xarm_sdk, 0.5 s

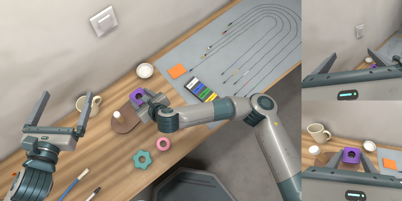R 513 349 111, 52 56 -64, 73 -69 0, 70. L 387 509 393, 95 9 -29, 10 -100 1, 128. Camera 205 177 961, 33 13 -94, 14 -99 -9
right.set_servo_cartesian([512.9, 349.2, 111.0, -179.6, -49.9, 46.4])
right.set_gripper_position(463)
left.set_servo_cartesian([386.7, 508.7, 392.7, 178.1, -73.0, 7.4])
left.set_gripper_position(850)

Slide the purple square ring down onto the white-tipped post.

right.set_servo_cartesian([466.0, 384.0, 173.1, -180.0, -49.9, 62.5])
right.set_gripper_position(397)
left.set_servo_cartesian([386.6, 509.0, 392.6, 178.2, -73.0, 7.2])
